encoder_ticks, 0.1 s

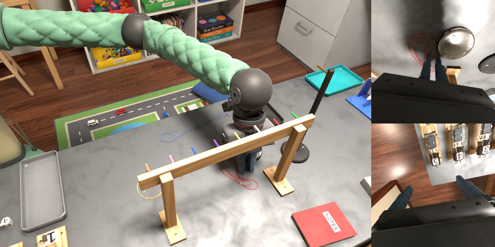R joints 86 11 -60 74 76 -116 58, 885 53 178, 0 0 -100, 0 100 0, 110. L joints 47 78 -34 75 83 -85 -20, 739 866 14, 27 -6 -96, 21 98 0, 12. Torso joints 456. Camera 1037 585 586, -63 26 -73, 40 92 -1
3021,2178,1362,2890,2918,730,2711,110,2588,2930,1661,2897,2996,1076,1821,12,456

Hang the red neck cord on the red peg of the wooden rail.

3022,2178,1362,2890,2918,730,2711,110,2587,2930,1660,2896,2997,1077,1820,9,455
